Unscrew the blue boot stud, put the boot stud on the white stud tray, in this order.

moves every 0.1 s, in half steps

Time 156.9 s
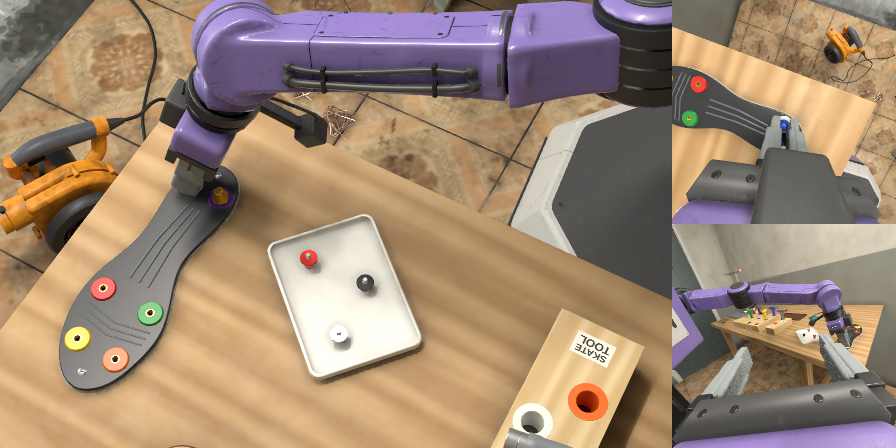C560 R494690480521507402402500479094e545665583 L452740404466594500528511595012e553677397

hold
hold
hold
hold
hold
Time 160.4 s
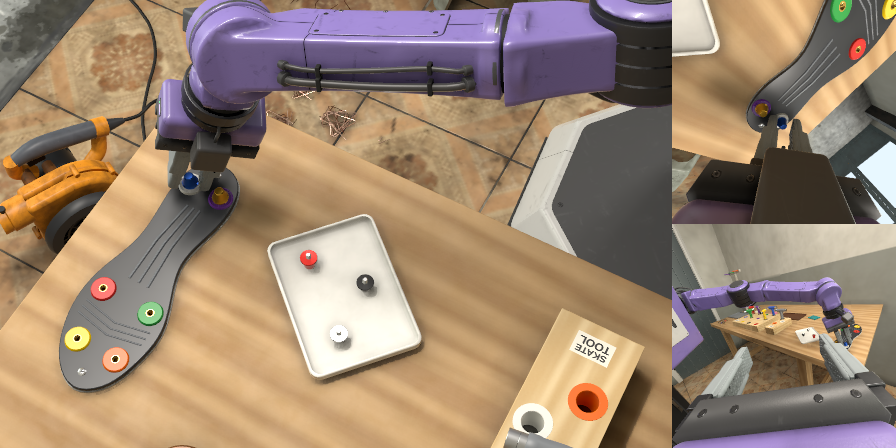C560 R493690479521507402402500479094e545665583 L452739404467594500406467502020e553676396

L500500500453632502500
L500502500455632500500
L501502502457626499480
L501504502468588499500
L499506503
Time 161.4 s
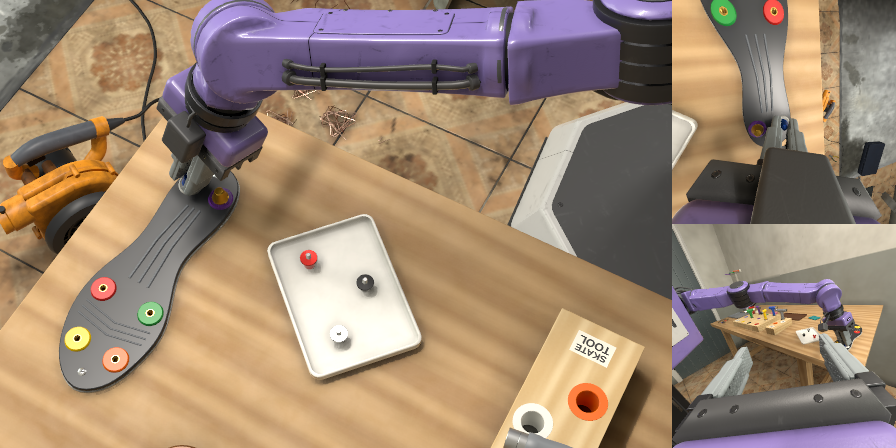C560 R494690480521507402402500479094e546665583 L452739404466594499429475566011e553677397

L499528503548372497500
L499528503549370499500
L498528501548368500500
L497526502548370500500
L497526502547370498500
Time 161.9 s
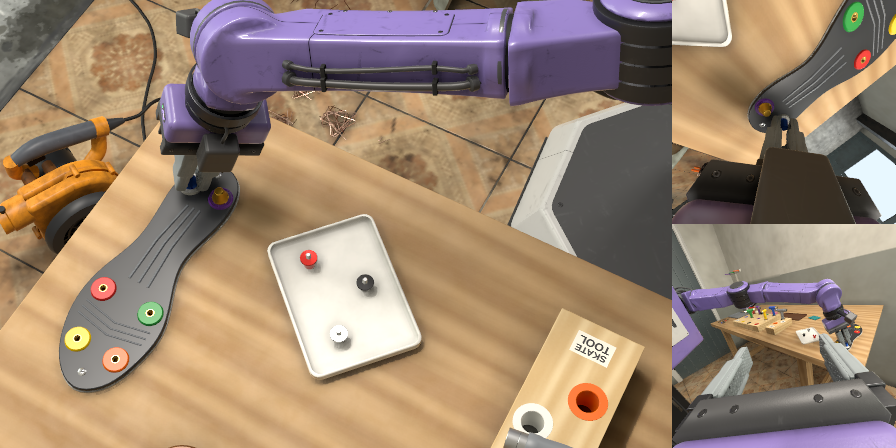C560 R494690480521507402402500479094e545665583 L452739404466594499410467471011e553677397

L497526502547370498500
L497526499547368498500
L497526499547368498500
L497526499547368498500
L497524499547370498500
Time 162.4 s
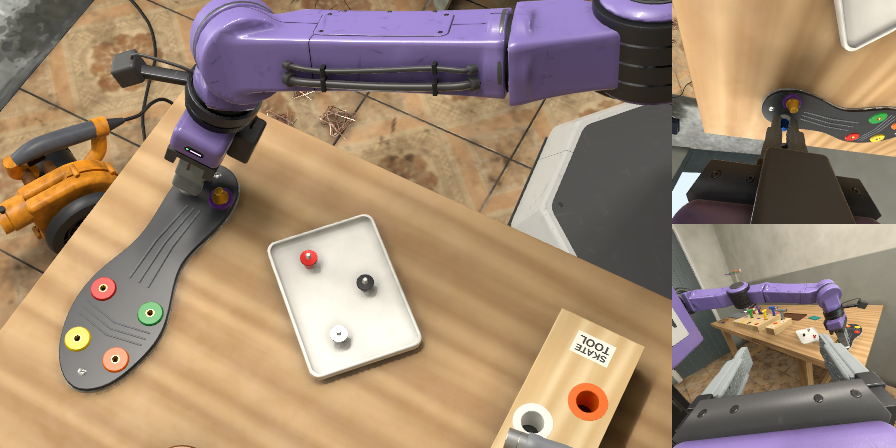C560 R494690480521507402402500479094e546665583 L452739404467594499476491403011e553678398

L497524499547370498500
L497524499547370498500
L497524499547368498500
L497524499547368498500
L497524499547368498500
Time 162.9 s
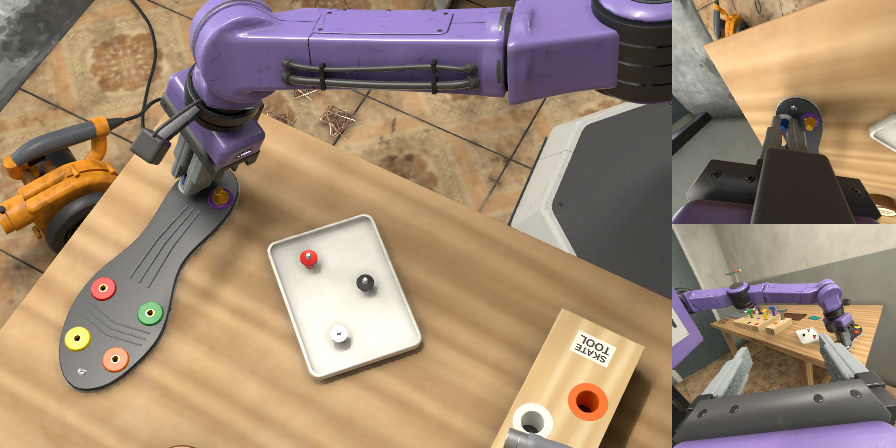C560 R494690480521507402402500479094e545665583 L452739404467594499564522426011e553678398

L497524499548370500500
L497526499548368500500
L497526499548368500500
L497526499549368499500
L497526499548370500500
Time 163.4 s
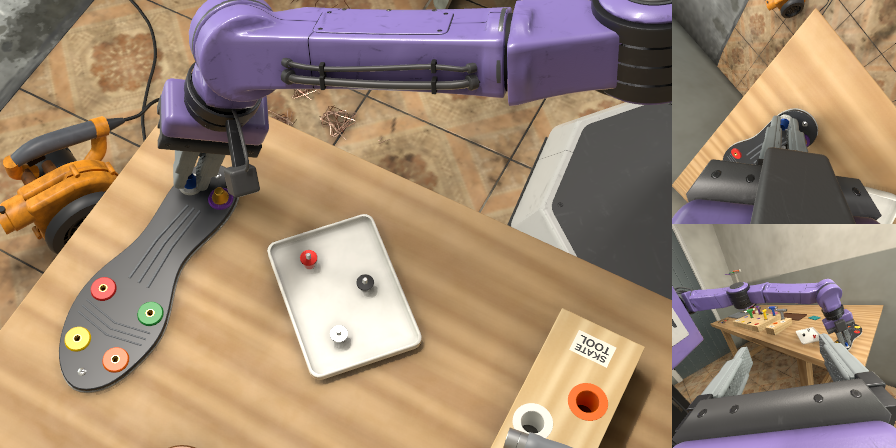C560 R494690480521507402402500479094e545665583 L452739404467594499592533519012e553678398

L497526499547370498500
L499526498547370498500
L499524498546374497500
L499510498538396497500
L499494498529424498500e497486495
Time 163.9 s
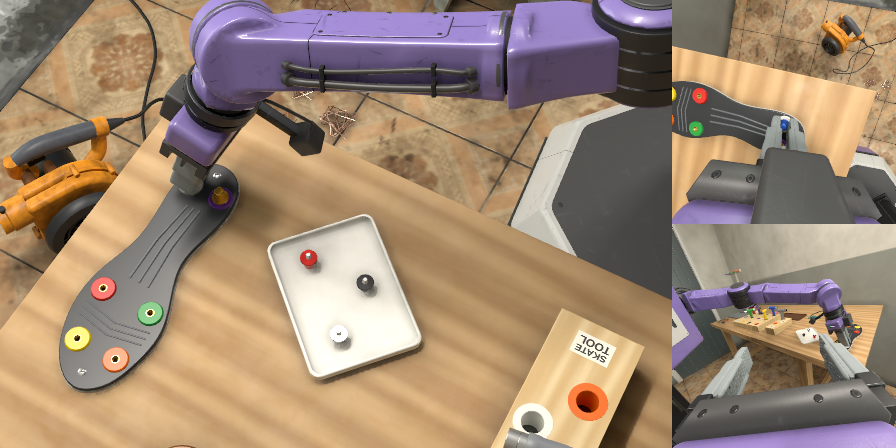C560 R494690480521507402402500479094e545665583 L452739404466594500538514592011e553678397

L499492498516456499500
hold
hold
hold
hold
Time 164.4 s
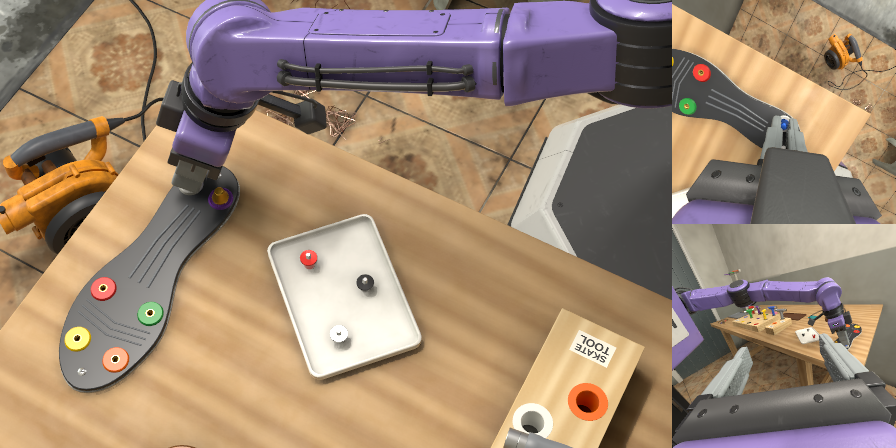C560 R493690479521507402402500479094e546666583 L452739404467594500520507598010e553676396

L499498498496514500510
L499500498488536500500
L501502502474572500500
L501502502464602499500
L500502500457622499500
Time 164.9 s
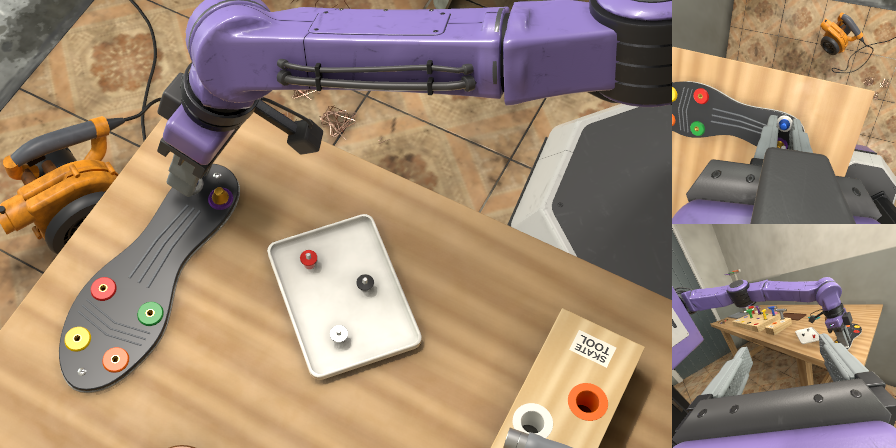C560 R493690479521507402402500479094e546666583 L452738404467594500552518584020e553676396

L500500500455630500500
L501502502455632500500
L500500500453632502500
L500500500453632502500
L500500500453632502500
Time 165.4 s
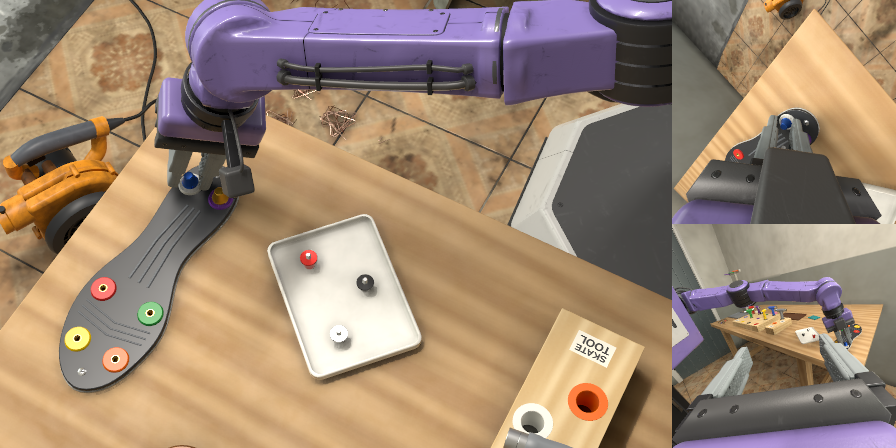C560 R493690479521507402402500479094e546666583 L452738404467594500594533496020e553676396

L500500500452632500500
L501500497454632499500
L502500499454632499500
L500500500455632500500
L500500500453632502500
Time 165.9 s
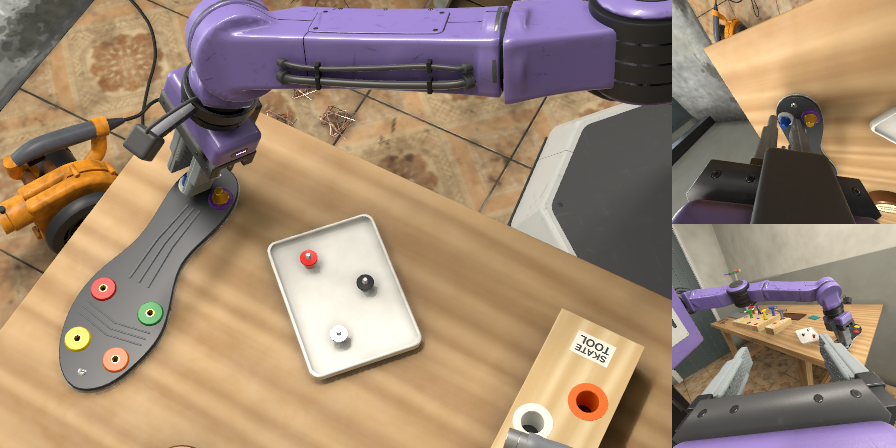C560 R493690479521507402402500479094e546666583 L452738404468595500545515412020e553676397

L499500498453632502500
L499500498453632502500
L500500500454632499500
L500500500454632499500
L500500500454632499500
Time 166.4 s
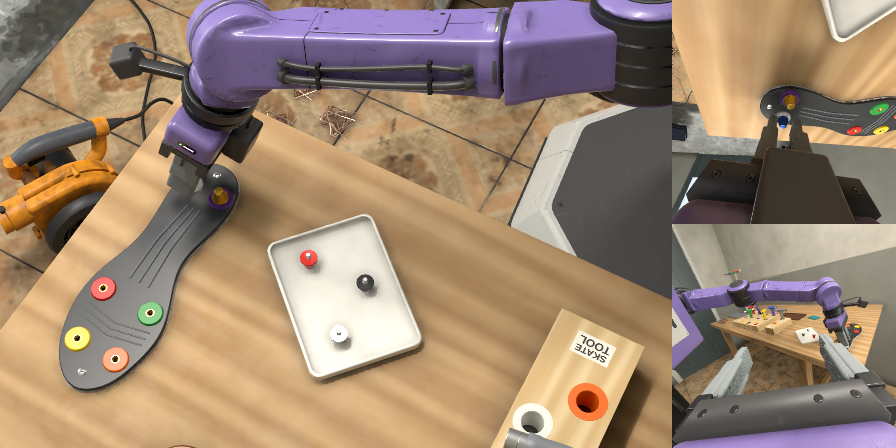C560 R493690479521507402402500479094e546666583 L452738404467594499451482415020e553676396

L500500500455634500500
L500500500455634500500
L500500500455632500500
L500500500453632502500
L500502500452632500500
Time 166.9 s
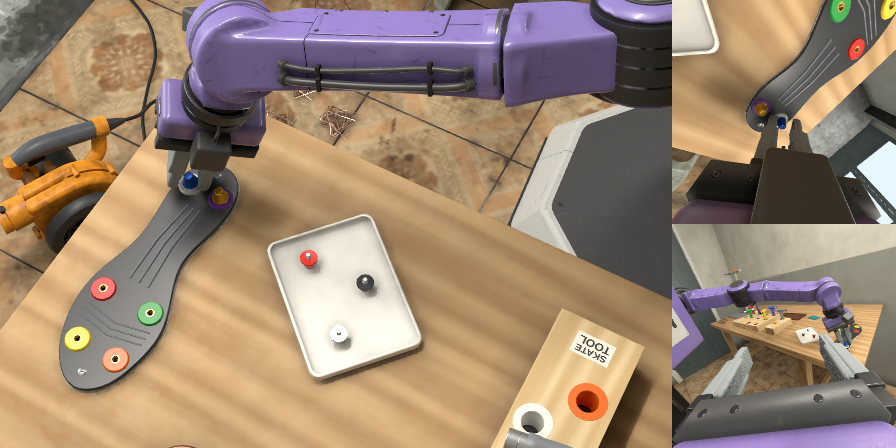C560 R493690479521507402402500479094e546666583 L452739404467594500406467502020e553676396

L502502499452632500500
L503502501454632499500
L502502499457624499480
L500504500469588501500
L498506501
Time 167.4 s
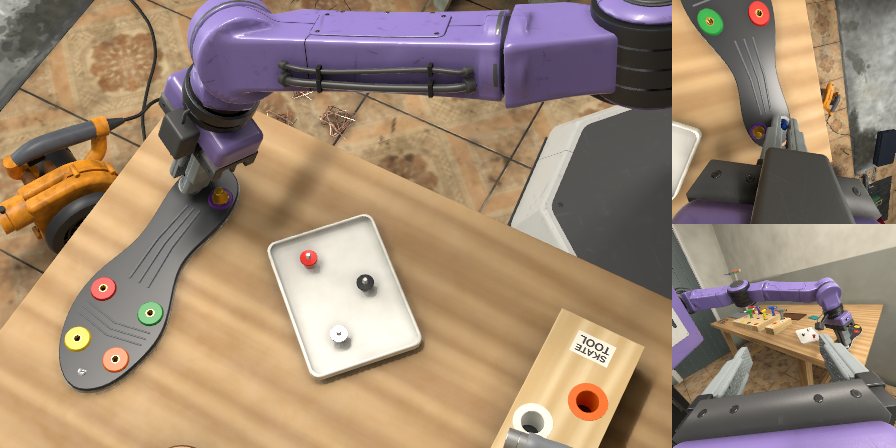C560 R493690479521507402402500479094e546666583 L452739404467594500449482584011e553676396

L498516501500500500500
L500526500512468500500
L500528500525430498500
L498528501537400498500
L498528501546380497500
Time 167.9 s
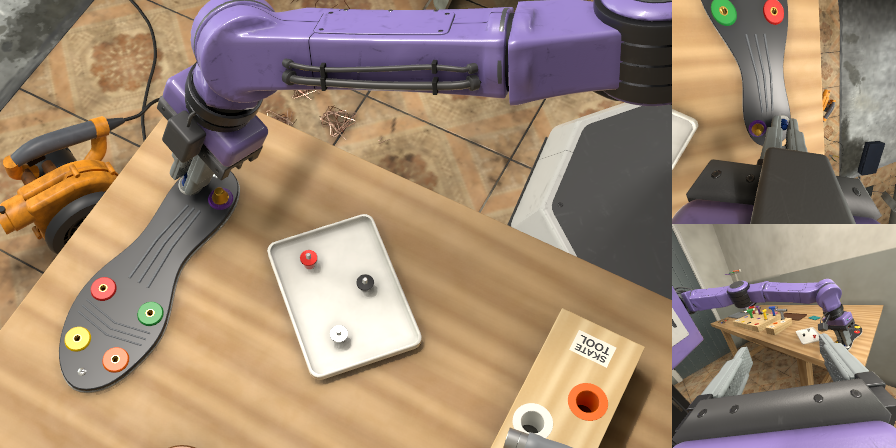C560 R494690480521507402402500479094e546665583 L452739404466594499429475566011e553677397

L498528501548372497500
L498528501548370500500
L498528501548368500500
L498528501547368498500
L497528499548368497500
